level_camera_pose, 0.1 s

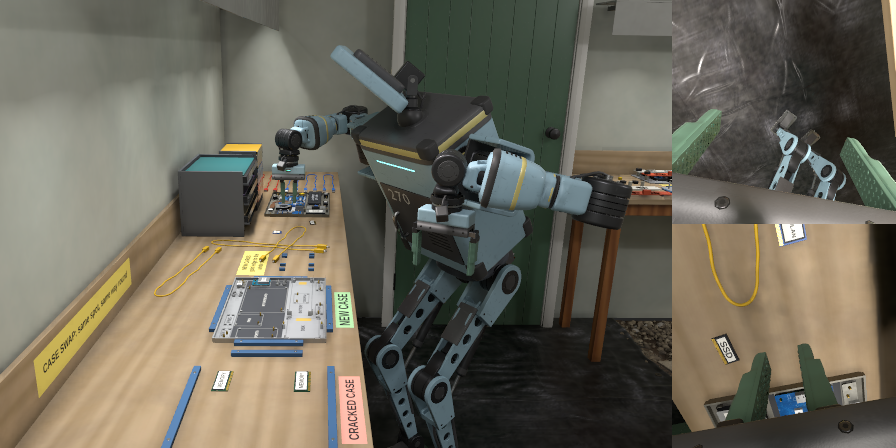R -156 504 2010, 0 100 -1, -100 0 -2, 27. L 236 439 1203, 0 100 0, -86 0 50, 110. Base. Camera 591, 0 28 96, 100 -1 0
R461626753500600499400500498027 L559610551500600500414500550110 B500500500

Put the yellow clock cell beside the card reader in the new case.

R462626766500600500400500498026
